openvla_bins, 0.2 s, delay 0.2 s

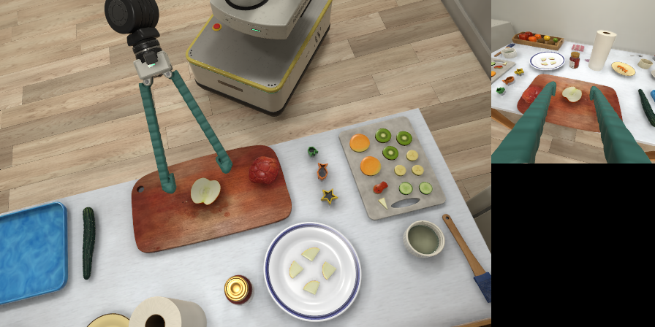R -123 29 924, 33 91 24, -94 34 -2, 124. Camera 937, -12 -39 -91

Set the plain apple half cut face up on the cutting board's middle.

120 106 115 128 128 128 166
